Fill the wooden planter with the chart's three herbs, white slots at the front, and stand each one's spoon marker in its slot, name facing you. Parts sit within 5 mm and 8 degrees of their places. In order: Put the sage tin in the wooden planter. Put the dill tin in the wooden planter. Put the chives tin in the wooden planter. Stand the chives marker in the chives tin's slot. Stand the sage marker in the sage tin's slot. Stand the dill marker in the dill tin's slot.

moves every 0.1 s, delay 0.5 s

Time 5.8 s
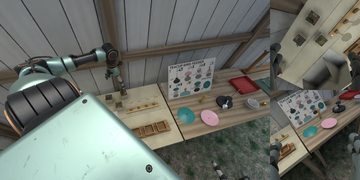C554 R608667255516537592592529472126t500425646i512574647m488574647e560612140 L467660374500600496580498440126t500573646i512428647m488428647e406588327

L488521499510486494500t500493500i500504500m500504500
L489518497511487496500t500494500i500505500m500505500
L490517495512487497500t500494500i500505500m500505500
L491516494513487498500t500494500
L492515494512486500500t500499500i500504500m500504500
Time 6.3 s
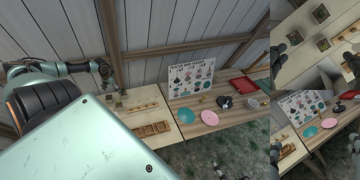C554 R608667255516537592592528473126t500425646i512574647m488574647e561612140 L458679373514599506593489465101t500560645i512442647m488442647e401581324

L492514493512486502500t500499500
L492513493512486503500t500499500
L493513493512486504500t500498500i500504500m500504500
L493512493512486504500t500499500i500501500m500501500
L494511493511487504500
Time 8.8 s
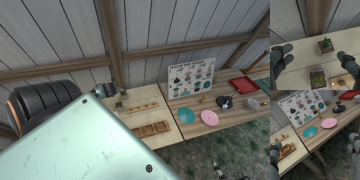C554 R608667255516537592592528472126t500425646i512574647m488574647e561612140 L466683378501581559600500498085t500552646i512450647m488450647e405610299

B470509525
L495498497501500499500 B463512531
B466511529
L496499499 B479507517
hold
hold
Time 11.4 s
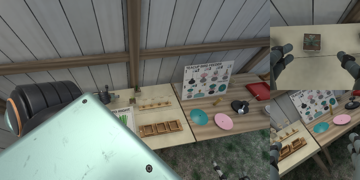C554 R608667255516537592592528473126t500425646i512574647m488574647e561612140 L453697371496582558600500508085t500552646i512450647m488450647e404611291

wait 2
L498510507
L497522515500501500500t500495500i500504500m500504500
L497532522t500494500i500505500m500505500
L498534525t500491500i500505500m500505500
L498528520t500492500i500505500m500505500
L499517512t500499500i500505500m500505500
L499508505t500501500i500505500m500505500
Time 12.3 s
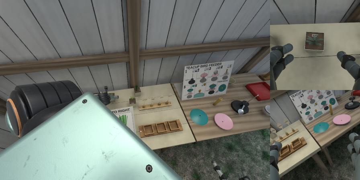C554 R608667255516537592592528472126t500425646i512574647m488574647e561612140 L452702374496582558600500507084t500551646i512450647m488450647e407615291

L500502501500500500500t500501500i500501500m500501500
Lt500494500i500503500m500503500
Lt500497500i500503500m500503500
Lt500490500i500512500m500512500
Lt500488500i500512500m500512500
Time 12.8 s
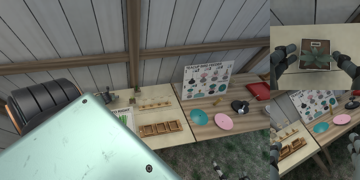C554 R608667255516537591592528472126t500425646i512574647m488574647e560612140 L451714383496582557600500507069t500544646i512458647m488458647e418622293

Lt500488500i500512500m500512500
Lt500497499i500502499m500502499
Lt500488497i500508498m500509498
Lt500478493i500516496m500516496
Lt500475492i500519495m500519495
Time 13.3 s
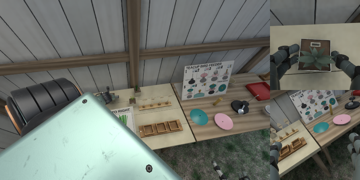C554 R608667255516537592592528472126t500425646i512574647m488574647e561612140 L451714383496582557600500507051t500535646i512467647m488467647e418622293

Lt500473491i500522494m500522494
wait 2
L503486498500503500500
L507474495500507500500
L513468492500512500500
L518469489500517500500
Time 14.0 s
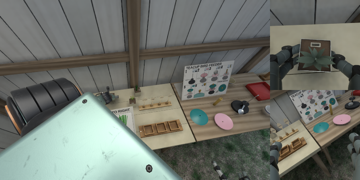C554 R608667255516537592592528472126t500425646i512574647m488574647e561612140 L451714383496582557600500507046t500532645i512469646m488469646e418622293

L521471488500519500500
L522473487500520500500
L522476488500520500500
L521477488500520499500
L521478488500520499500
L521478488500520500500
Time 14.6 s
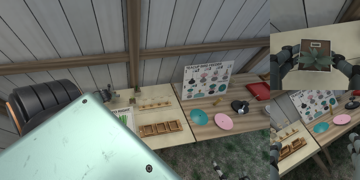C554 R608667255516537592592528473126t500425646i512574647m488574647e561612140 L459700379509582557599501483046t500532645i512469646m488469646e407613295

L521479489500520500500
L521481489499520500500
L521482489499520500500
L521482489500520500500
L521483489500520500500
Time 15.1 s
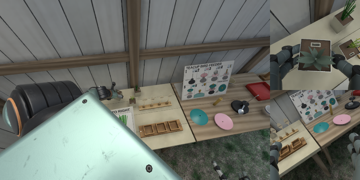C554 R608667255516537592592528473126t500425646i512574647m488574647e561612140 L470689373527582551588500453046t500532645i512469646m488469646e399602301

L521485489500520500500
L522485489500520499500
L521487490500520499500
L521488489500521500500
L521489489500521500500
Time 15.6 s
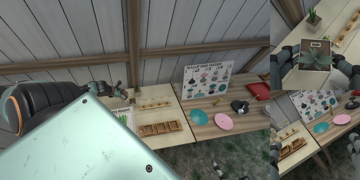C554 R608667255516537592592528472126t500425646i512574647m488574647e561612140 L481680367543582538565501424046t500532645i512469646m488469646e397593309

L521490489500520500500
L521492490500520500500
L521493490500520500500
L521494490500520500500
L521496490500520500500
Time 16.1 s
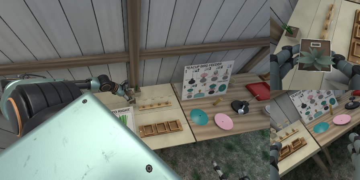C554 R608667255516537591592528472126t500425646i512574647m488574647e561612140 L493673361554582520534500406046t500532645i512469646m488469646e399594313

L522497490500521500500
L522499490500521500500
L521500490500520500500
L520502491500519500500
L521503491500520500500
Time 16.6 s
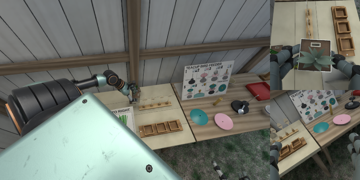C554 R608667255516537591592528472126t500425646i512574647m488574647e561612140 L505670356557582497495500400046t500532645i512469646m488469646e409608310

L522505491500520500500
L522506490501520500500
L521508490501520500500
L521510490500520500500
L521512491500519500500
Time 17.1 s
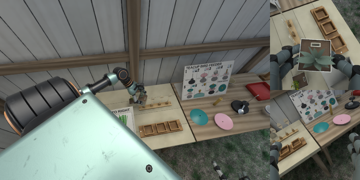C554 R608667255516537591592528472126t500425646i512574647m488574647e560612140 L516671350552582476459500409046t500532645i512469646m488469646e429623309

L521513491500520500500
L521515491500520500500
L522518490500520500500
L522520490501520500500
L521522490501520500500
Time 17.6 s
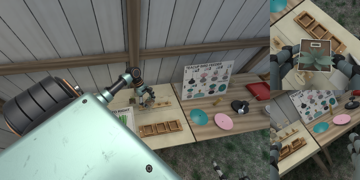C554 R608667255516537591592528472126t500425646i512574647m488574647e560612140 L527676346542582461432500427046t500532645i512469646m488469646e453630308

L521524490501519500500
L520524490501518500500
L517522490501516500500
L512518491501511500500
L506511493500506500500
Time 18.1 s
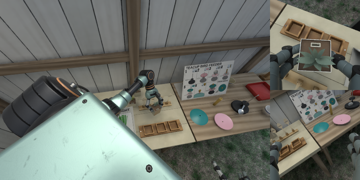C554 R608667255516537591592529472126t500425646i512574647m488574647e560612140 L538685341525582448410500457046t500532645i512469646m488469646e476628310

hold
hold
L498498500501500500500
hold
L499499500
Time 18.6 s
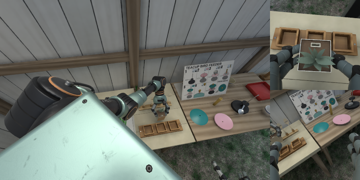C554 R608667255516537591592529472126t500425646i512574647m488574647e560612140 L546697336510582443402500482046t500532645i512469646m488469646e491621313

L499500498
L500501490
L501503480
L502504474
L503505473
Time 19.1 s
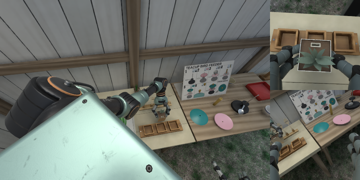C554 R608667255516537592592529473126t500425646i512574647m488574647e560612140 L547697335510582443401500483046t500532645i512469646m488469646e491621313

L502508476
L502512480
L500513490
L499512497
L499512501
